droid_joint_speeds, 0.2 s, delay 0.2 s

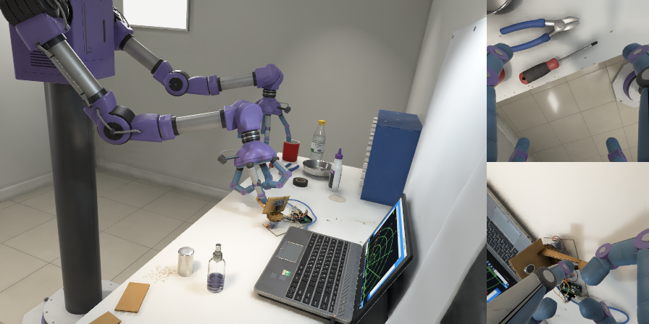R joints 27 -10 76 2 -105 -35, 705 -267 828, 28 -36 -89, 40 89 -23, 15, tips 0 0 179, 34 0 132, 0 34 132, -34 0 132. L joints 49 0 55 47 -131 138, 736 258 892, 0 0 -100, 0 -100 0, 195, tips 0 110 179, 110 0 179, 0 -110 179, -110 0 179. Camera 592 -1235 1270, 4 95 -32, 100 -1 9

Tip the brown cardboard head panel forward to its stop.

[0.04, -0.01, -0.07, -0.02, 0.03, 0.01, 0.93, 0.000, 0.000, 0.000, 0.000, 0.000, 0.000, 0.000, 0.000, 0.000, 0.000, 0.000, 0.000, 0.00, 0.00, 0.00, 0.00, 0.00, 0.00, 0.00, 0.000, 0.000, 0.000, 0.000, 0.000, 0.000, 0.000, 0.000, 0.000, 0.000, 0.000, 0.000]
